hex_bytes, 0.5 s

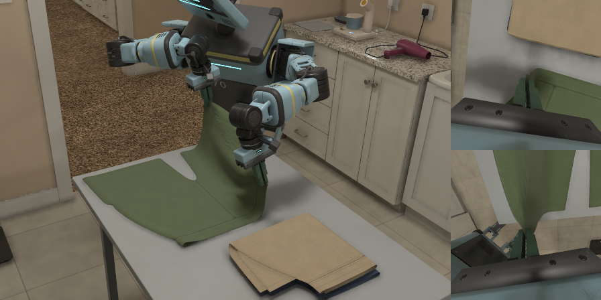R -48 738 1703, 17 98 12, -81 21 -55, 4. L 121 807 1296, 27 96 -3, -81 21 -55, 5. Base. Camera 1723, 1 48 88, 100 -2 0

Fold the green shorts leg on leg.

800800800800800800F24800800800800800800FFFAD54B78D1
